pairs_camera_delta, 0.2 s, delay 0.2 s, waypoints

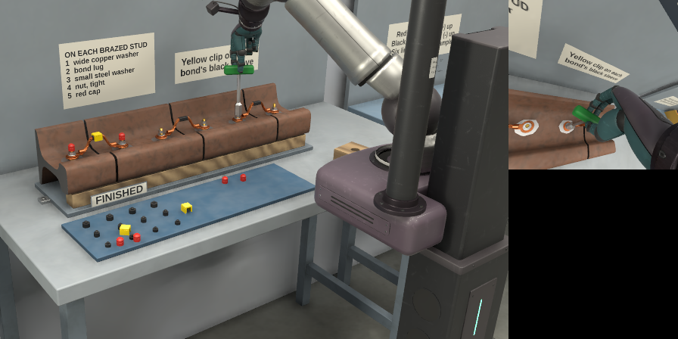R -40 -272 1796, -4 92 39, -20 -39 90, 14, tips 15 33 124, 24 62 125, 5 62 125, -10 43 56, -22 42 51. Base. Camera 1539, 4 -91 -41

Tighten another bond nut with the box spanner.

position x=-2 y=-3 z=-3 rotation rx=+3.0 ry=-49.6 rz=-21.4 grip=-14 thumb thumb_x=+4 thumb_y=+31 thumb_z=-14 index index_x=-2 index_y=-16 index_z=-6 middle middle_x=+0 middle_y=-15 middle_z=-7 ring ring_x=+0 ring_y=+0 ring_z=+0 little little_x=+1 little_y=-1 little_z=+1 | base forward=-1 left=+0 turn_left=+0.0
